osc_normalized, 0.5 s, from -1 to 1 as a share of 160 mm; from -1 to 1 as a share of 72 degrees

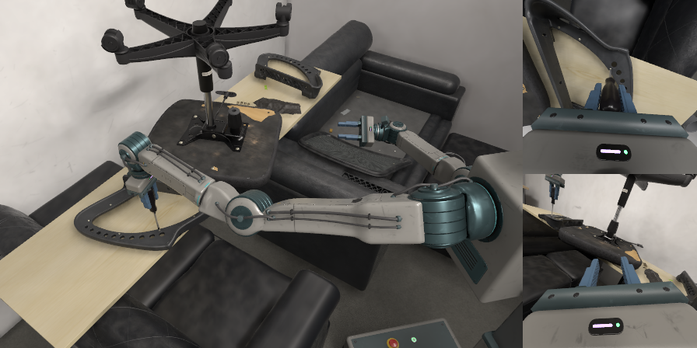R 763 158 917, 25 97 2, 86 -23 45, 40. L 490 861 967, 0 0 -100, -85 52 0, 30. Camera -366 684 1865, 70 -13 -70, -19 -98 0

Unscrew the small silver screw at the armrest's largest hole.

[0.001, 0.002, -0.001, 0.000, 0.000, 0.000, 0.27, -0.005, 0.001, 0.024, 0.000, 0.000, 0.000, 0.99]
